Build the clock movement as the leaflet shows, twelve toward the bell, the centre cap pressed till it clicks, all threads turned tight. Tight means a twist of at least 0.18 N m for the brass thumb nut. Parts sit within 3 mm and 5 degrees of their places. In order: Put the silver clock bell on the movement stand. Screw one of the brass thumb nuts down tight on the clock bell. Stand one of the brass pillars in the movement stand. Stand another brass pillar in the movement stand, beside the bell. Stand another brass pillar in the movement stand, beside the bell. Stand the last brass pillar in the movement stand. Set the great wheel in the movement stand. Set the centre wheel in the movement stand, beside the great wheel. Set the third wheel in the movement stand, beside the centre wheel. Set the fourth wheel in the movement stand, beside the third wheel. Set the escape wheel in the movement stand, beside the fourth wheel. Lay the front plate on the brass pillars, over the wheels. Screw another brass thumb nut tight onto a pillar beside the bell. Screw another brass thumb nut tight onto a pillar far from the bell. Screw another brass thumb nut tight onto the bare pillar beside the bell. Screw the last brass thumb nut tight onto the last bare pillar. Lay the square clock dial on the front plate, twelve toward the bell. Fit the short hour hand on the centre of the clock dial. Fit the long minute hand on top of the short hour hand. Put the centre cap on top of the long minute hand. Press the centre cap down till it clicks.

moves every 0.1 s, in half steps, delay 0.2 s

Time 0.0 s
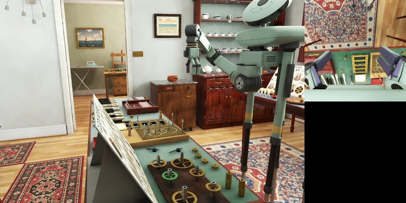C513 R553530579500600500520500402120e603509643

hold
B503498500
B511495501
B522489503
B533483505
B542478506
B549475506
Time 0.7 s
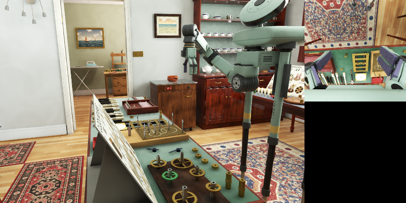C513 R545530580500600500521500402120e594509645

B555472507
B560470508
B561469508
B560470508
B557471508
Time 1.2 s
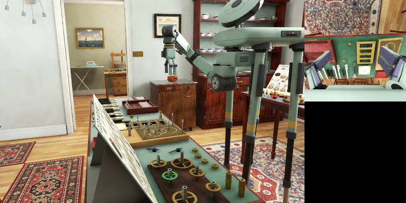C513 R513531585500600500523500403120e561509651

B552474507
B545477506
B536482505
B525487504
B515492502
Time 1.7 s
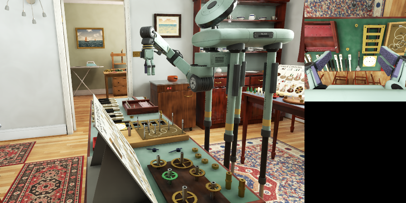C513 R485531588500600500526500403120e531509655

hold
hold
hold
hold
hold
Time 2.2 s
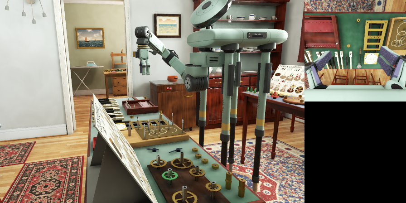C513 R482530589500600500526500403120e527509656

hold
hold
R481508492500510500460e503482493
R459520483500522500460e495472484
R430534470500536500460e472472473
R407542462500548500460e441488463
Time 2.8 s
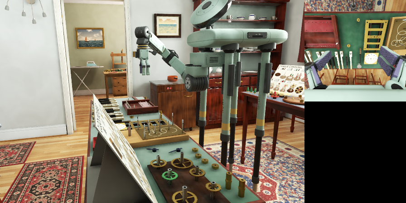C513 R479532588500600500521500402119e526506655

R392550455500556500460e426494454
R388552453499558503465
R385554452499558503500
R385552452499560503500e418516442
R385554452499560503500e413534440
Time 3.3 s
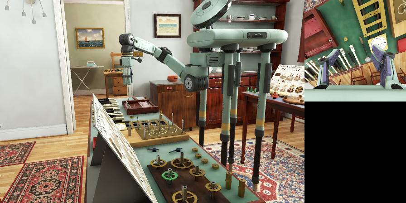C513 R454543577501600500476500403080e509503642

R387558451499558503500e419534435
R391566454499556503500
R403574458502552503500
R419580467500542504500
R442582474499530503500
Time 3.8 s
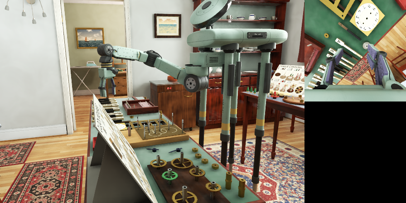C513 R425559566501600500431501428068e488511624

R462584483499520503500
R474584488499514503500
R484574493
R493558497
R500530500
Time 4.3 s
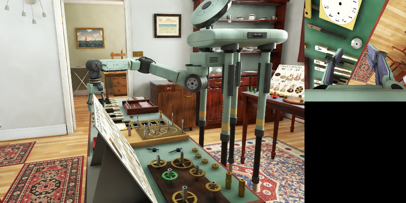C513 R413580560501600500417501444068e481522619

R500510500500502500500
hold
R500500500500500500500
R500502500
R500516500
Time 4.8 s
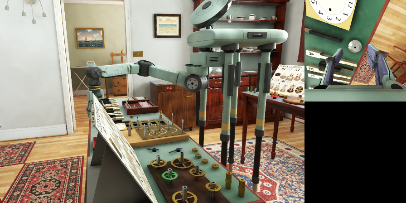C513 R412586560500600500416500445068e481524619

R502532499
R502546499
R500550500
R500544500
R500530500500500500481
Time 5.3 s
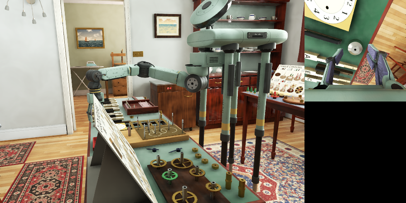C513 R413593560500600500416500445068e480528619

R500516500
hold
hold
hold
R501502502500500500500
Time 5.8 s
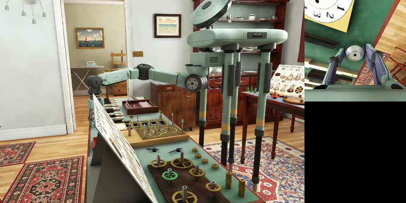C513 R413598560500600500417500445054e480530620

R501500502
R500488500500500500490
R500472500
R500448500
R500426500
R505400492
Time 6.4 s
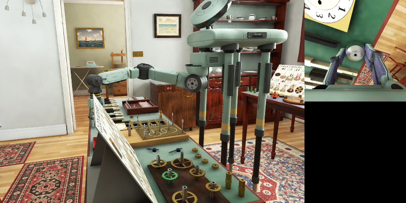C513 R413595560500600500417500445054e481527620

R515382482
R537386457
R559412432
R576444410500502500500
R586472402
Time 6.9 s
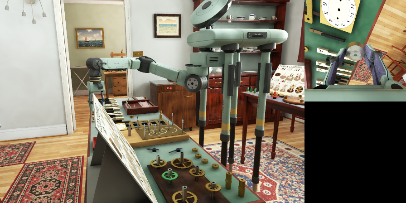C513 R418568554499600500416499445054e483514616

R587492401
R588498398e481506460
R590500394499502498500e477512453
R590502397
R590502397
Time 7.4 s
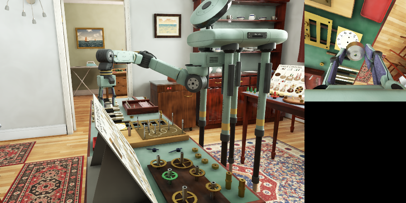C513 R440563528499600500416499446054e480511607

R588506398e481504430
R578516409499502498500e476526433
R567526425e480526440
R543534451
R522538475
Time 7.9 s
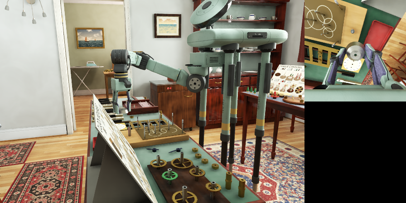C513 R462565503500600500415500447054e475513590

R507526491
hold
hold
hold
R501508502
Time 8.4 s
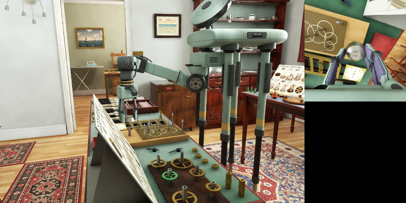C513 R467571498500600500415500447054e474515588

R504518502
R504528502
R503532501
R500528500
R500524500
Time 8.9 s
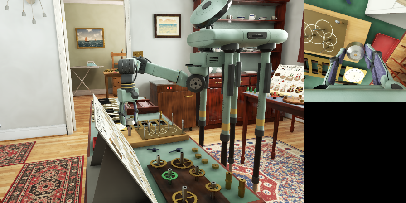C513 R467577498500600500415500447054e474517588

R500520500
R500516500
R500508500
hold
R500500500
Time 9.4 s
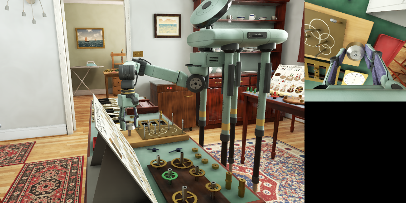C513 R467581498500600500415500447054e473520589

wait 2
R500506500
R500512500
R500514500
R500512500500500500510
R500508500
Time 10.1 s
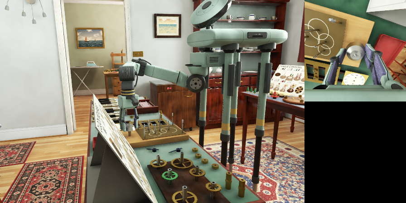C513 R467583498500600500415500447054e473521589

hold
hold
R500496500
R500478500
R502454499
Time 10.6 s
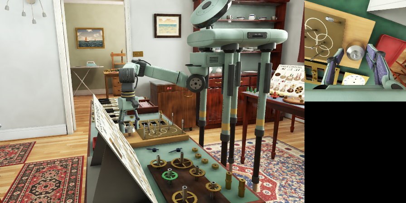C513 R467585498500600500415500447064e473521589

R507424496
R518404487
R550418463501496502500
R583446436500494500473
R603476422502494499500
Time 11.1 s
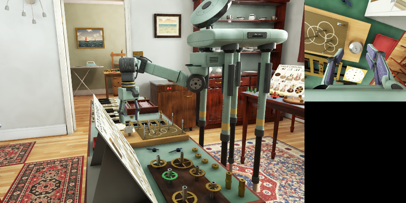C513 R470568496500600499415500447064e475512585

R606490420502494499500e504502409
R604498421500494500500e502520403
R604500421500494500500e511514402
R607500417500494500500
R608500419499494498500
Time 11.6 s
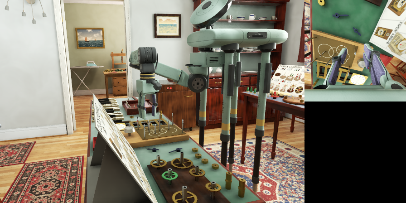C513 R496563476500600500418500443039e477512561

R604500421497494499500
R603500422497494499500
R604500421500494500500
R608502419500494500500
R604514421498494501500
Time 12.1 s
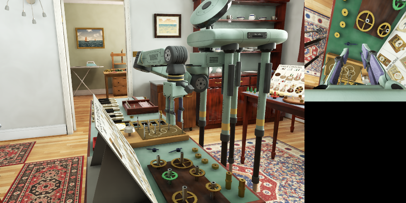C513 R523563456500600500421500438037e489510535

R596528426497494499500
R578548439
R560564452499496498500
R538578470
R521582480497498499500
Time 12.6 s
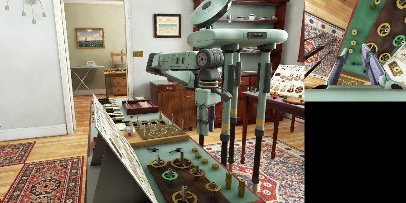C513 R548570437500600501424500435037e504516514

R509572492
R505556497
R502530499
R500510500
hold
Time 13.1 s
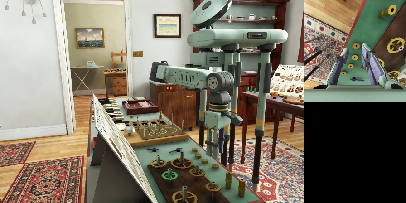C513 R552587434500600500425500434037e505523510

hold
R496522498
R493544497
R493550497
R499540498500500500473
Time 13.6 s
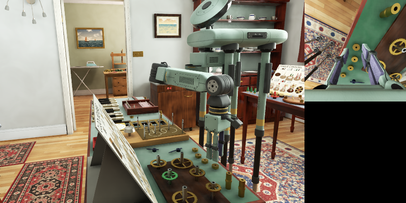C513 R552590433500600500425500434037e505526510

R500522500
hold
R500502500
hold
hold
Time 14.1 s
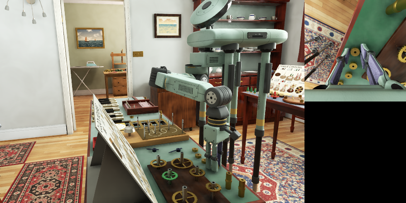C513 R551597433500600500425500434025e504528510

hold
hold
R500496500
R500476500
R498450501
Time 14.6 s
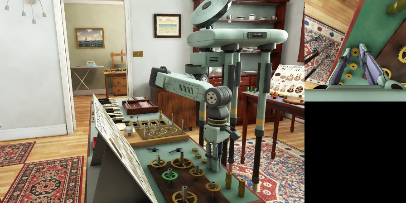C513 R552597433500600500425500434023e504528510

R497412502500498500500
R491386505500494500500
R473378521501480502500
R449386540501464502500
R420416562502446499500
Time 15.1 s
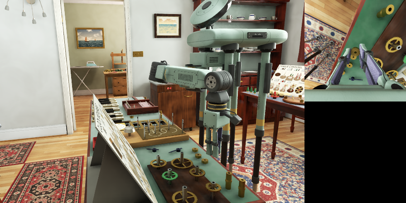C513 R550578434500600499427500431023e504517513

R402450573502434499500
R392478581502428499500
R390494585503424501500
R387500587501422502500
R388502586501424502500
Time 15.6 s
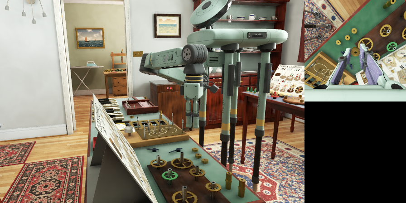C513 R528562451500600499473499404023e487514535

R388502586503424501500
R387502587503422501500
R387502587502422499500e469508607
R390504585502424499500e478504604
R388506586501422502500e488494605
